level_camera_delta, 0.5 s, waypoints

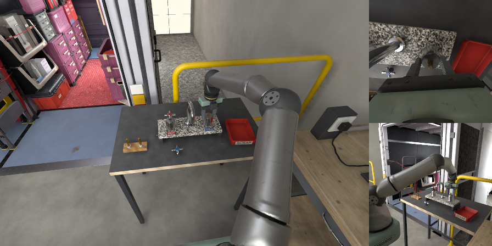R 127 619 691, 0 100 1, 95 0 32, 50. Base. Head -8 44. Camera 736, 0 70 72, 100 0 0

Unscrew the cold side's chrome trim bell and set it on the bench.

R500428498500553500490 B500500500
